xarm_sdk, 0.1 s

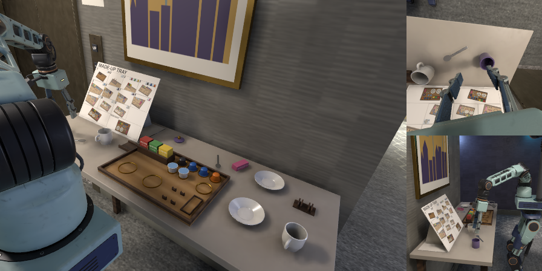R 389 604 109, 18 6 -98, -36 93 -1, 69. Base. Camera -70 -339 521, 77 43 -46, 53 -84 10
arm.set_servo_cartesian([388.7, 603.9, 108.8, -179.5, 11.2, -159.1])
arm.set_gripper_position(427)
base.move(0.0, 0.0, 0.0)

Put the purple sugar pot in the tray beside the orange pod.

arm.set_servo_cartesian([384.3, 637.2, 98.8, -180.1, 12.2, -152.7])
